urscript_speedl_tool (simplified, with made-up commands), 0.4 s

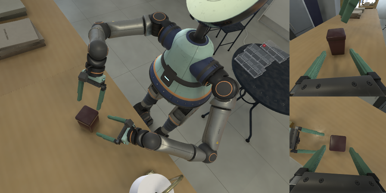R -139 636 343, -17 88 -44, -91 3 41, 80. L -72 724 279, -83 41 38, 42 0 91, 80. Camera 804, 12 84 52, 99 -14 0

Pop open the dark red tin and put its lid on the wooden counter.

right: speedl(in_tool([-0.001, 0.001, 0.011, -0.03, -0.05, 0.01]), a=5)
right: rq_move(0)
left: speedl(in_tool([-0.002, -0.002, 0.013, -0.01, -0.02, 0.00]), a=5)
left: rq_move(0)
